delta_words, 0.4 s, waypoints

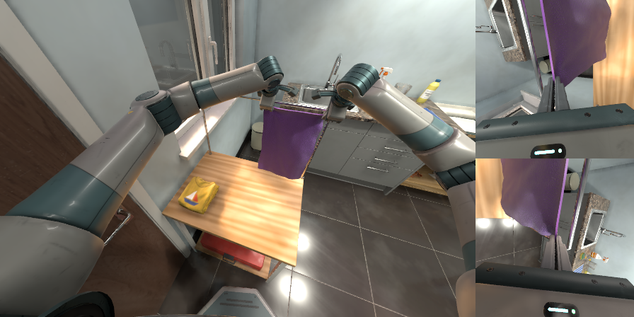R 371 349 596, 23 74 63, 26 -67 70, 3. L 152 349 678, 23 74 63, -26 67 -69, 3. Base. Head 4 45. Camera 1628, 0 71 70, 100 0 0

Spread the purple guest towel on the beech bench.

R right 4 down 15 away 10 tipaway 0 close 3 L right 2 down 15 away 10 tipnear 1 close 2 B500500500 E500500
